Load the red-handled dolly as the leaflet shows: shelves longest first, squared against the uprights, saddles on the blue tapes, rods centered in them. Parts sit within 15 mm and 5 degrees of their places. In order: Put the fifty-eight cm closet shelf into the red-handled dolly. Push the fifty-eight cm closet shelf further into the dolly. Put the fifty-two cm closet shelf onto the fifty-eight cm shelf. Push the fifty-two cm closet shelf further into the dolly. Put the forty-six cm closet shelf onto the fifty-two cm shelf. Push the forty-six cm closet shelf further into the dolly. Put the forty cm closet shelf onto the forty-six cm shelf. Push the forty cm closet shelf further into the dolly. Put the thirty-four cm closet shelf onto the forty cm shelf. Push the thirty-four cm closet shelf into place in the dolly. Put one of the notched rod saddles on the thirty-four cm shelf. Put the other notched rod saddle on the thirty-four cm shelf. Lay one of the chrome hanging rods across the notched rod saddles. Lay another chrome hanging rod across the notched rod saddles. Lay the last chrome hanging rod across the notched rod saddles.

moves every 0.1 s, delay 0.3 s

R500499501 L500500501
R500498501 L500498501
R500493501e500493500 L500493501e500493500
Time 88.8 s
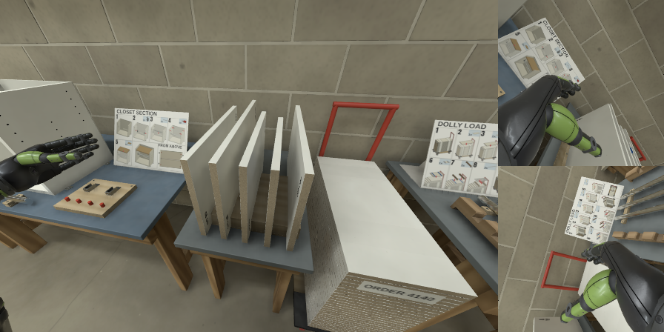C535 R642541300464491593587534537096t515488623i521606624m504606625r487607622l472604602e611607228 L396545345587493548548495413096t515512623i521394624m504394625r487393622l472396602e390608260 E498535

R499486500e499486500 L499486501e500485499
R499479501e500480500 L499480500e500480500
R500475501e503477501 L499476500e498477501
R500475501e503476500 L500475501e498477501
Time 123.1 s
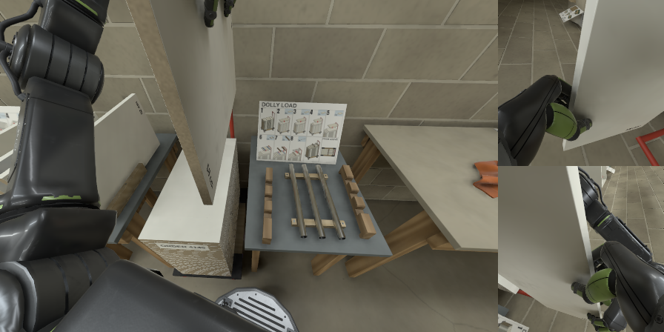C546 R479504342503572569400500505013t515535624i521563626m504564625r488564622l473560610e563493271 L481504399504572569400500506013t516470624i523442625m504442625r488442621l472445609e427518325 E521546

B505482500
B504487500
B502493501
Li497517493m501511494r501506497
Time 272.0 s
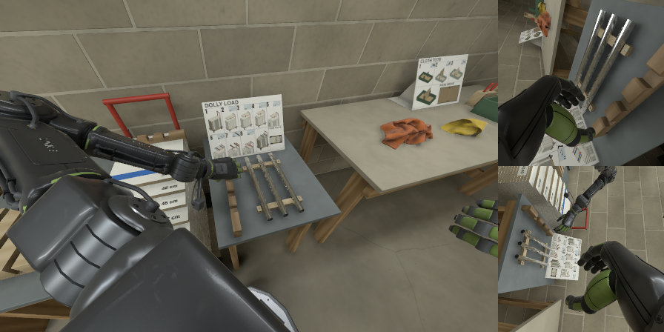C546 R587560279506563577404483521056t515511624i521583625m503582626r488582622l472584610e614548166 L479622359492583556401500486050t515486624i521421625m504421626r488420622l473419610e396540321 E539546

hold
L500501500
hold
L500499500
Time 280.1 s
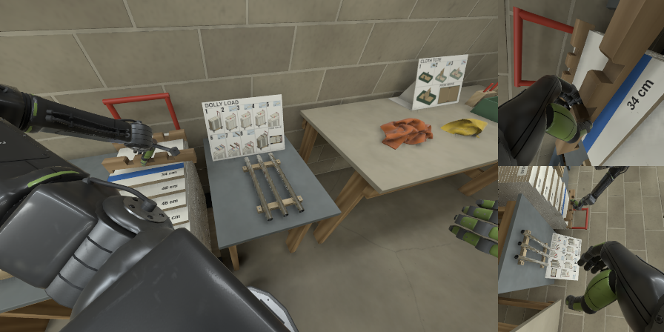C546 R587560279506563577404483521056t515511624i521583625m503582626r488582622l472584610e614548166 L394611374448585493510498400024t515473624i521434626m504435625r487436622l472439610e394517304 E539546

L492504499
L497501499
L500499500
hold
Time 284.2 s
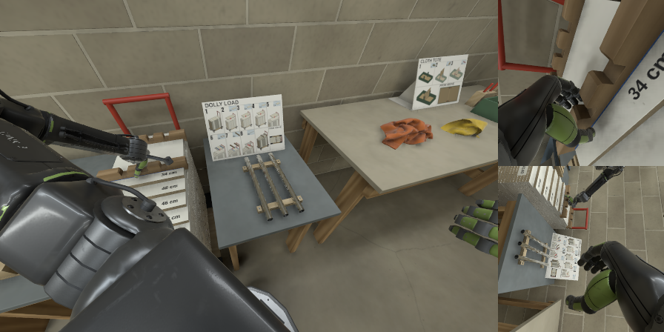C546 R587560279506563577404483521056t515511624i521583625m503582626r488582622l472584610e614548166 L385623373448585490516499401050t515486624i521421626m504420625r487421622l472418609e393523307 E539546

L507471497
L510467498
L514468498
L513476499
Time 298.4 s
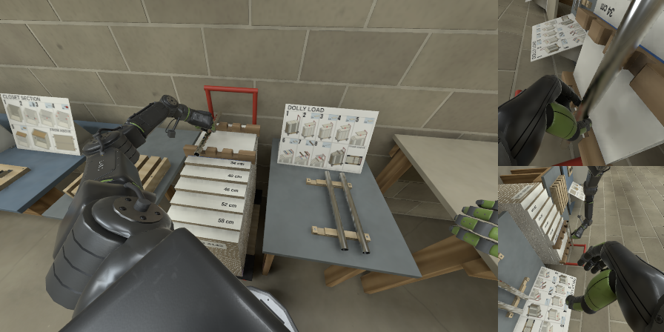C546 R587560279506563577404483521056t515511624i521583625m503582626r488582622l472584610e614548166 L451614428510581558401500516009t516470624i515437625m507455563r490458556l478458551e412567334 E539546

hold
L500497498
hold
hold
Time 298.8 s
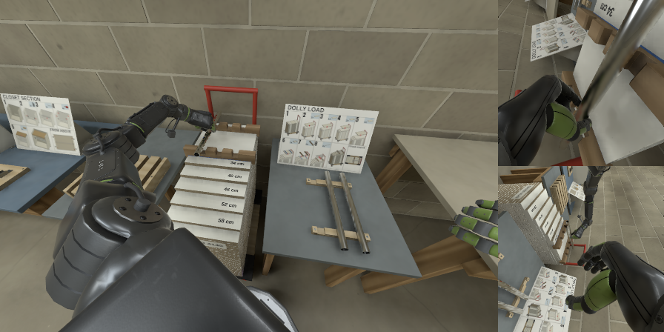C546 R587560279506563577404483521056t515511624i521583625m503582626r488582622l472584610e614548166 L450614428510581558401500516009t516470624i515437625m507455563r490458556l478458551e412567334 E539546

hold
L499501498
L498505497501500500500
L498510497
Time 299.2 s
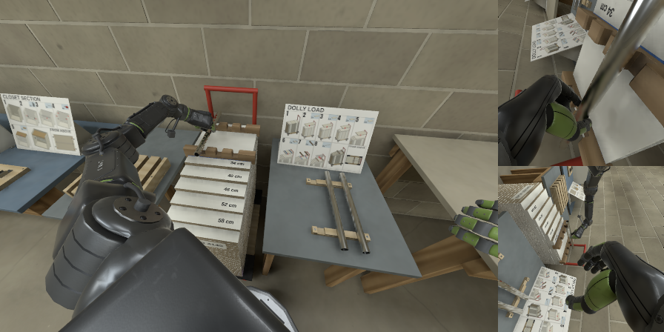C546 R587560279506563577404483521056t515511624i521583625m503582626r488582622l472584610e614548166 L450614428510581558401500516009t516470624i515437625m507455563r490458556l478458551e412567334 E539546

L499512497t500481494r500499500
L500511498
L500509499
L500506499
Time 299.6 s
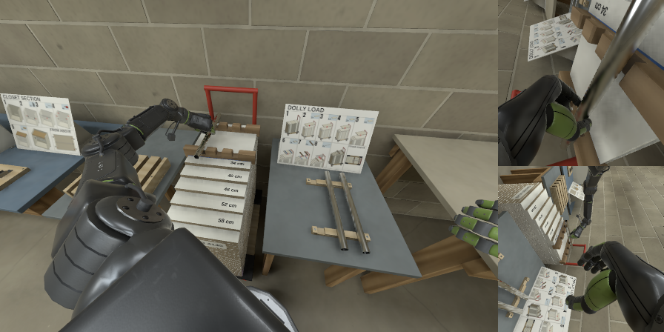C546 R587560279506563577404483521056t515511624i521583625m503582626r488582622l472584610e614548166 L450619427510581558401500516009t516470624i515437625m507455563r490458556l478458551e411569333 E539546

L500503498
L500501498
hold
hold
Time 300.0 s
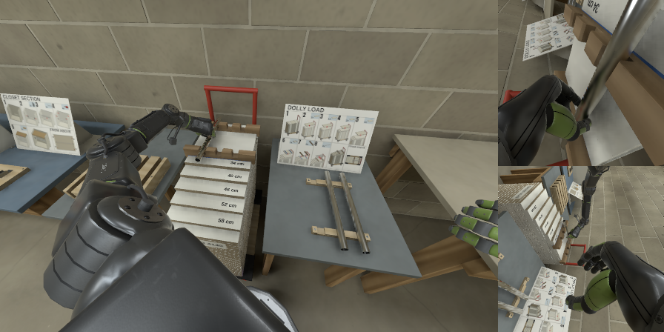C546 R587560279506563577404483521056t515511624i521583625m503582626r488582622l472584610e614548166 L449623427510581558401500516009t515470624i515437625m507455563r490457556l478458551e412570333 E539546

Lt500491497i502510497
Lt501500500i500501500
L500498499t500502500i500498500
Lt500504500i500496500
Lt500510500i500490500m500500502r500501502l500501501
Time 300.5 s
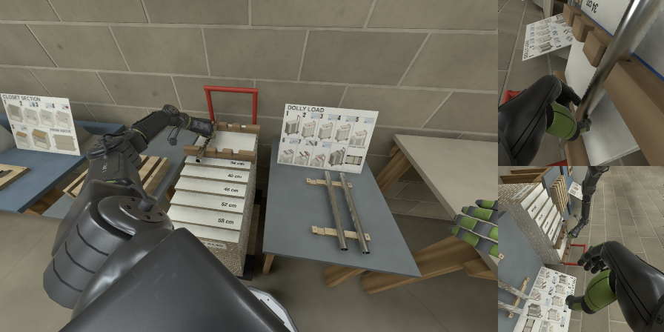C546 R587560279506563577404483521056t515511624i521583625m503582626r488582622l472584610e614548166 L449623427510581558401500516010t515470624i515436625m507455563r490457556l478458551e412571334 E539546

Lt500512500i500486499m500501506r500500504l500502505
Li500491500m500500506r500501504l500501504
Lm500500506r500502506l501502504
Lm500500505r500502505l501501504
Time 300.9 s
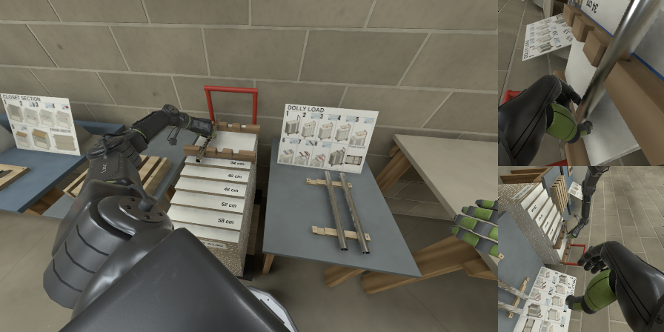C546 R587560279506563577404483521056t515511624i521583625m503582626r488582622l472584610e614548166 L449623427510581558401500516023t515479624i515426625m507456565r490458558l478459552e412571334 E539546

Lm500501505r500501504l501501504
hold
L501498499r500500502
Ll500500501
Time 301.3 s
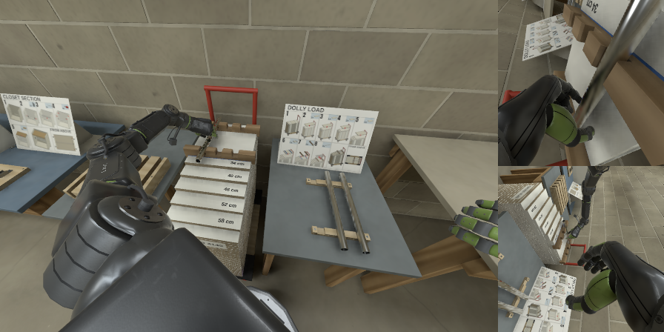C546 R587560279506563577404483521056t515511624i521583625m503582626r488582622l472584610e614548166 L449623427510581558401500516030t515484624i515422625m507456573r490460564l479461558e412571334 E539546

L500497499
L500494499
L501488498
L504481496e492486497
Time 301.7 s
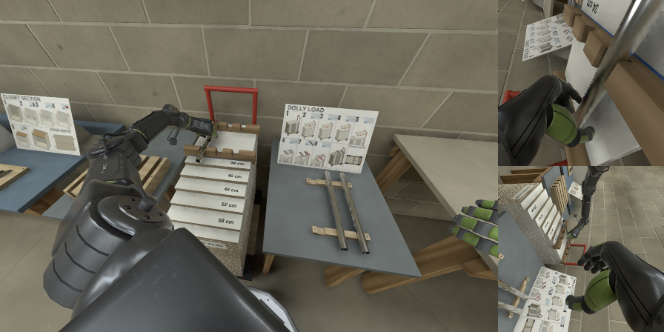C546 R587560279506563577404483521056t515511624i521583625m503582626r488582622l472584610e614548166 L449622427510581558401500516030t515484624i515423625m507457574r490460566l479461559e412570334 E539546

L506475492
L514475486
L524482478
L533490471
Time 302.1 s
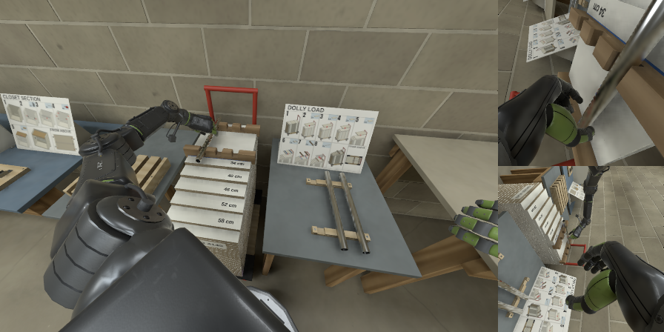C546 R587560279506563577404483521056t515511624i521583625m503582626r488582622l472584610e614548166 L451617426509581558401500516030t515484624i515423625m507457574r490460566l479461559e410568333 E539546

L539495466500501500500
L541497464500502500500
L541498464
L542498465500501499500
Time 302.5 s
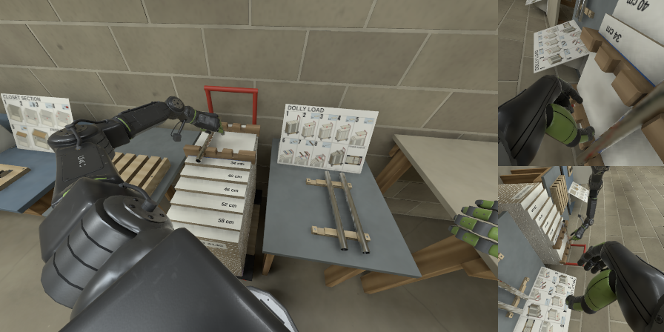C546 R587560279506563577404483521056t515511624i521583625m503582626r488582622l472584610e614548166 L464610415509580559401499516030t515484624i515423625m507457574r490460566l479461559e402556328 E539546

L542498465500502499500
L542498465
L541498464500501500500
L541498465500501500500
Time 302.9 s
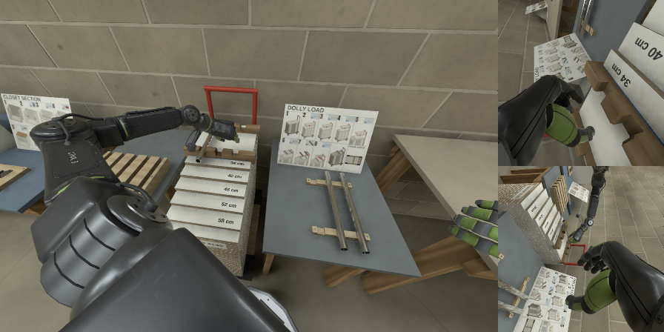C546 R587560279506563577404483521056t515511624i521583625m503582626r488582622l472584610e614548166 L482610399511580559402500519030t515484624i515423625m507457574r490460566l479461559e401554327 E539546

L542498465500501500500
L542497465501501500500
L541497465501501500500
L541499467500501500500
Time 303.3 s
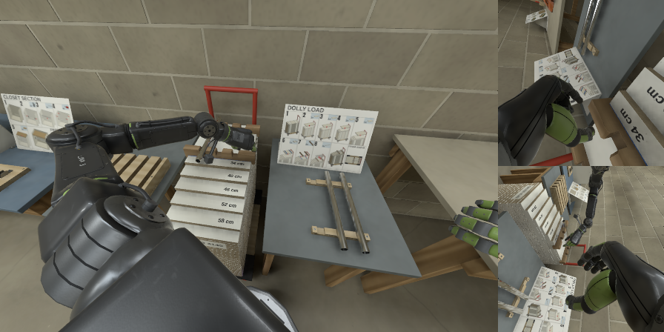C546 R587560279506563577404483521056t515511624i521583625m503582626r488582622l472584610e614548166 L500609384512580559402500520030t515484624i515423625m507457574r490460566l479461559e405561330 E539546

L542501469
L545505472
L547508476e545534511
L548510479500499500500
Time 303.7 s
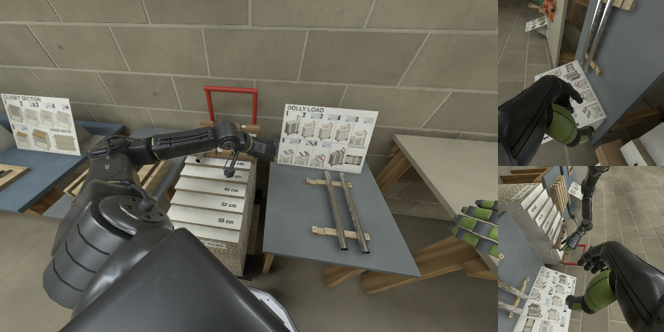C546 R587560279506563577404483521056t515511624i521583625m503582626r488582622l472584610e614548166 L516609371513580559402499521030t515484624i515423625m507457574r490460566l479461559e412572333 E539546

L548511481
L548512481500499499500
L548512481500499499500
L548512481500498500500
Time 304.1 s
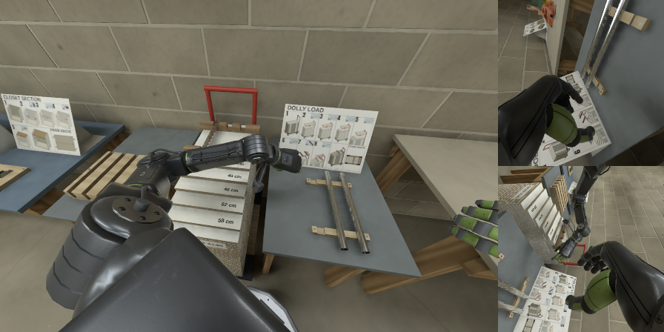C546 R587560279506563577404483521056t515511624i521583625m503582626r488582622l472584610e613548166 L539614360512580559402499520030t515484624i515423625m507457574r490460566l479461559e437590338 E539546

L548511481
L548511481500499500500
L548511481500499499500
L545513483500499499500
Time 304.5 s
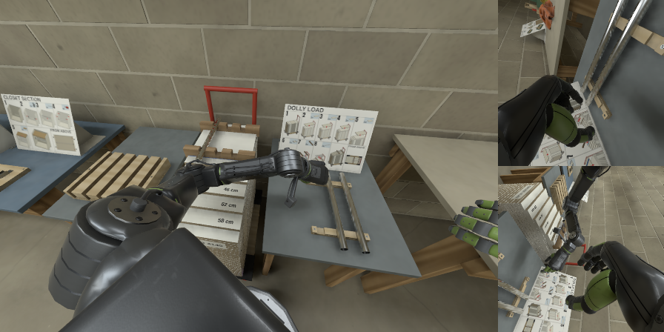C546 R587560279506563577404483521056t515511624i521583625m503582626r488582622l472584610e613548166 L558619353510580559402499518030t515484624i515423625m507457574r490460566l479461559e454597337 E539546

L540515485500499499500
L530520490500499499500
L517526496
L506526501
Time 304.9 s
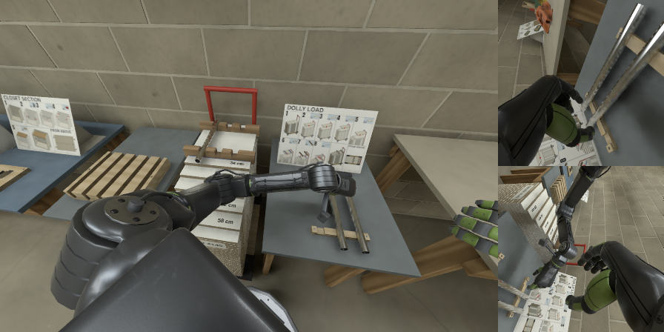C546 R587560279506563577404483521056t515511624i521583625m503582626r488582622l472584610e613548166 L581626344509581559401499516030t515484624i515423625m507457574r490460566l479461559e480602329 E539546

L501520503
L499511502
L498504500500500500500
L498500500
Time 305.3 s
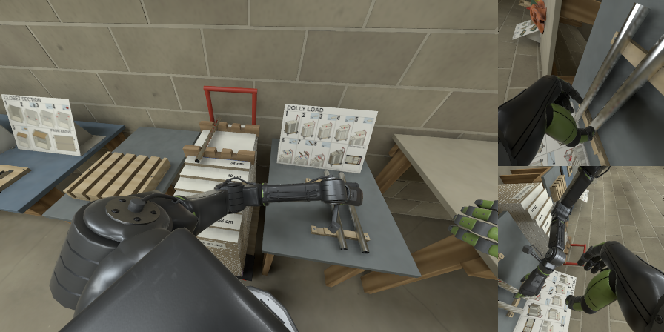C546 R587560279506563577404483521056t515511624i521583625m503582626r488582622l472584610e613548166 L586636344509581559401500515030t515484624i515423625m507457574r490460566l479461559e483605325 E539546

hold
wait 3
L499499501
hold
L498499501
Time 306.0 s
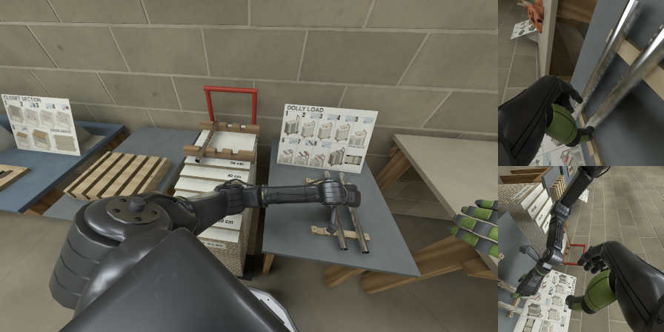C546 R587560279506563577404483521056t515511624i521583625m503582626r488582622l472584610e613548166 L586637344509581559401500515030t515484624i515423625m507457574r490460566l479461559e483605325 E539546

hold
hold
L500507500t500495500i500505500
L500516501
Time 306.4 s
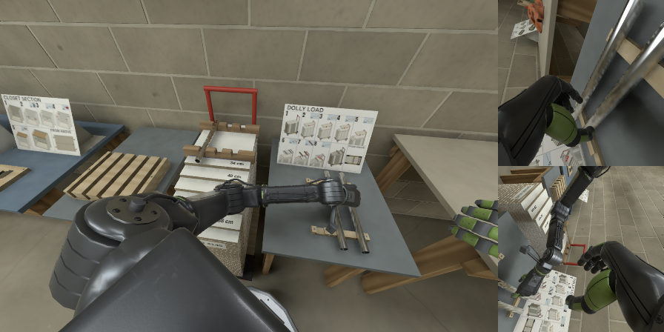C546 R587560279506563577404483521056t515511624i521583625m503582626r488582622l472584610e613548166 L586637344509581559401500515030t515484624i515423625m507457574r490460566l479461559e483605325 E539546

L500523502t500499500i500501500
L500524503t500494499i500506499m500500499r500500499l500500499
L499518503t500499500i500501500m499500500r499500500l500499500
L499511502t500496500i500506499m500500499r500500499
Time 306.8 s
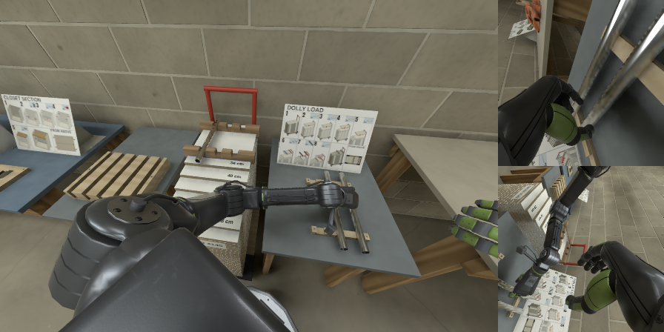C546 R587560279506563577404483521056t515511624i521583625m503582626r488582622l472584610e613548166 L586642345509581559401500515024t515480624i515427625m507457574r490460566l479461559e483606324 E539546

Lt500501501i500498501m500500501r500500501l500500501
Li500498500
hold
L498499500
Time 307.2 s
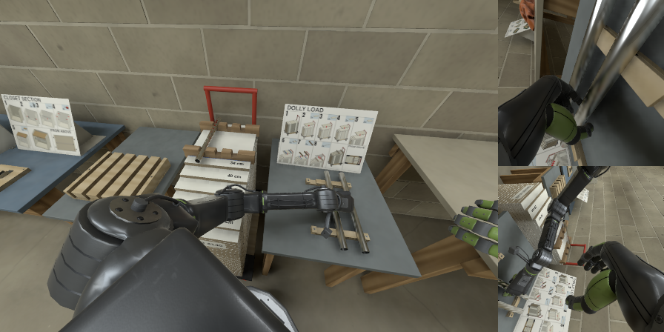C546 R587560279506563577404483521056t515511624i521583625m503582626r488582622l472584610e613548166 L586650346509581559401500515019t515478624i515430625m506457574r490460566l479461559e483608322 E539546

Lt500494500i500504500
L499499500
hold
Lt500495500i500504500
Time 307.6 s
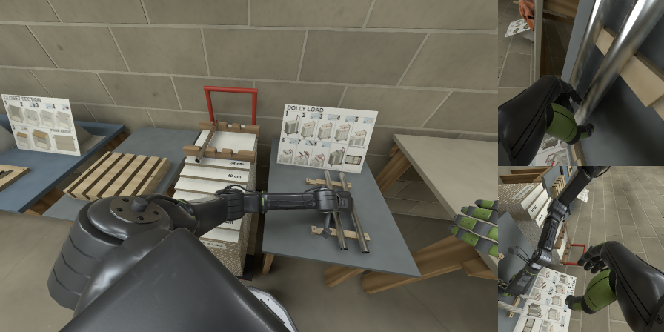C546 R587560279506563577404483521056t515511624i521583625m503582626r488582622l472584610e613548166 L586650346509581559401500515021t515478625i515428625m507457575r490460566l478461560e482608322 E539546

Lt500496500i500504500
Lt500496500i500504500
Lt500496500i500505500
Lt500496499i500504499m500500499r500500499
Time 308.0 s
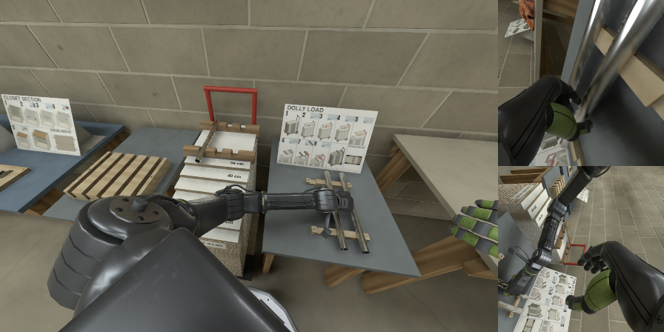C546 R587560279506563577404483521056t515511624i521583625m503582626r488582622l472584610e613548166 L586650346509581559401500515012t515472625i516432625m507457575r490460566l478461560e483608322 E539546

Lt501488496i502511496m500500497r500500497l501500498
Lt502481493i503518493
Li503519494m500500497r500500497l501500497
L499496499t501482494m500500497r500500497l501500497
L499492499m500500497r500500497
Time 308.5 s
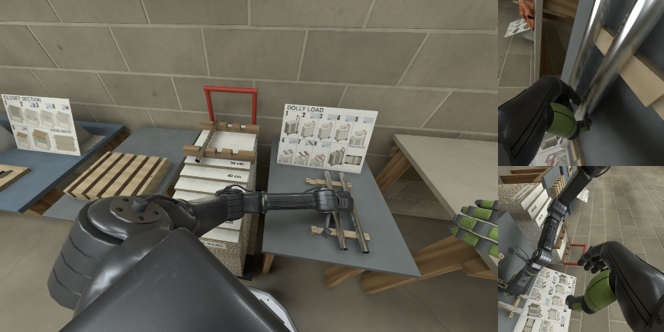C546 R587560279506563577404483521056t515511624i521583625m503582626r488582622l472584610e613548166 L586650346509581559401500515008t516469624i516435625m507457573r490460565l479461559e483608322 E539546

L499484500m500500497r500500497l501500498
L498476501m500500497r500500497l500500498
L497465500
L496458500m500500497r500499497l500500498e500486514
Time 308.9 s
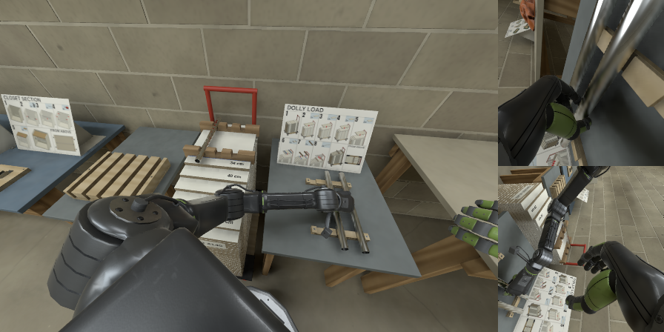C546 R587560279506563577404483521056t515511624i521583625m503582626r488582622l472584610e613548166 L586647346509581559401500515008t516468624i517435625m507456569r490460561l480461555e482607322 E539546

L496462500
L497473500499500500500m500500497l500499498
L498485500
Lm500499498r499499499
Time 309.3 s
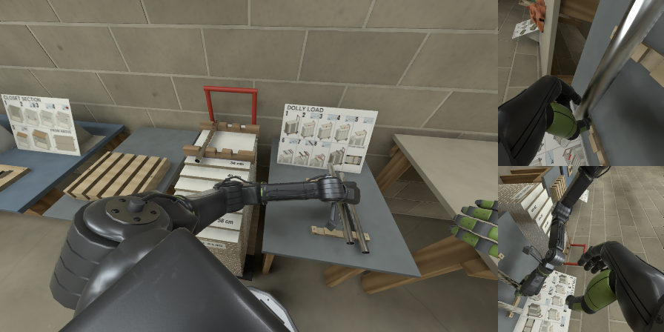C546 R587560279506563577404483521056t515511624i521583625m503582626r488582622l472584610e613548166 L585632346509580559401500515008t516468624i517435625m507456565r491459558l479461553e482602327 E539546

hold
Lm500499499r499499499l500499499
L498498500
L493496501
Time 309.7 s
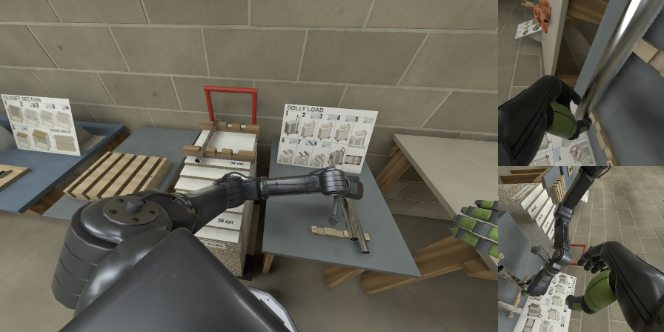C546 R587561279506563577404483521056t515511624i521583625m503582626r488582622l472584610e613548166 L585629346509581558401500515008t516468624i517435625m507456563r490459557l479460552e483601328 E539546

L486494504
L475491508501501500500
L464488511
L455485514500502500500
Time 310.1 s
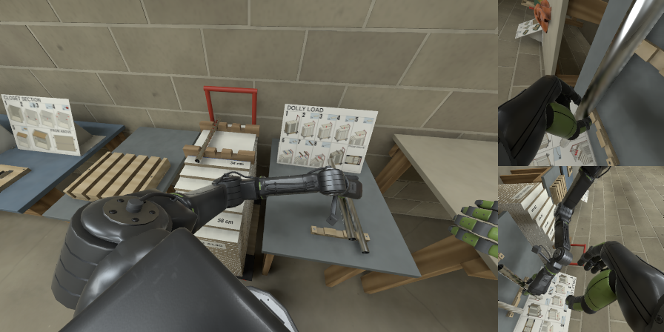C546 R587561279506563577404483521056t515511624i521583625m503582626r488582622l472584610e613548166 L582628347509581558401500515008t516468624i517435625m507455563r490458556l478459551e480601329 E539546

L451484516
L449483516500501500500
L449483516500501500500
L449483516500502500500
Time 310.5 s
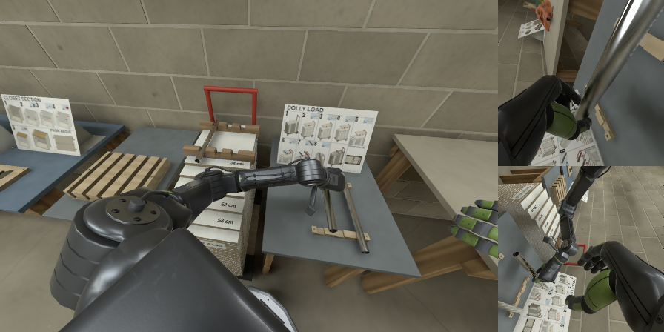C546 R587560279506563577404483521056t515511624i521583625m503582626r488582622l472584610e613548166 L564622353511580558402500518008t516468624i517435625m507455563r490458556l478459551e463599335 E539546

L449483517
L448483517500501500500
L449483517500501500500
L451485519500501500500
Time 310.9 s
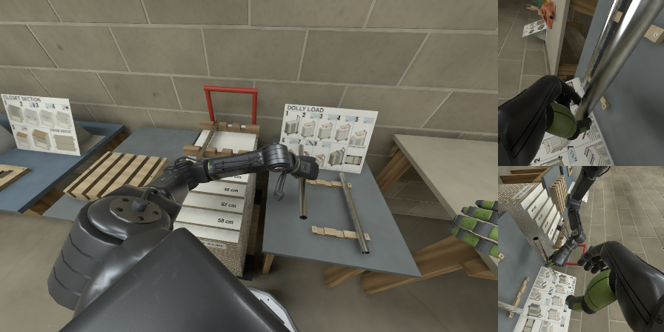C546 R587560279506563577404483521056t515511624i521583625m503582626r488582622l472584610e613548166 L543615360512580558402500520008t516468624i517435625m507455563r490458556l478459551e440592338 E539546

L453488523
L456491529
L460494534501499500500
L462497538501498500500
